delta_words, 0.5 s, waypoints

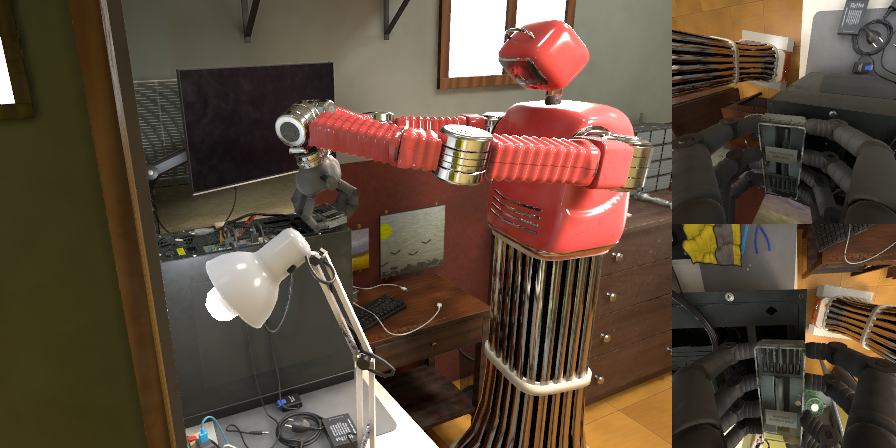R -42 365 1169, 2 100 1, 92 -2 40, 41, tips 19 -30 132, 18 27 128, -18 25 128, -18 -30 131. L -17 352 1103, 27 94 21, -87 33 -37, 41, tips 18 27 130, 18 -30 133, -18 -30 134, -18 26 130. Camera 758, -1 31 95, 100 3 0

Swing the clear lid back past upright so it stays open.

R left 1 down 3 tipnear 1 tipleft 1 close 16t500517490i500480494m500481496r500526486 L right 2 up 1 tipaway 3 tipright 7 close 15t500488496i500525486m500525486r500479491
